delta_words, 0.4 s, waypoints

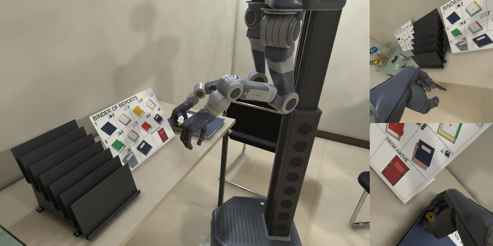R -36 694 1308, 0 100 0, -97 0 26, 28, tips 15 25 124, 21 69 125, 4 68 125, -13 69 122, -28 71 109. L 30 498 794, 0 100 0, 99 0 17, 20, tips 15 -29 124, 21 -64 126, 4 -64 125, -12 -65 122, -28 -67 109. Base. Camera 739, 0 47 88, 100 1 0

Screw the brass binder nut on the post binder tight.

R right 1 ccw 29 open 1t500500500i500500500m500501500r500500500l500501500 L right 1 close 1t500500500i500500500m500500500l500500500 B500500500
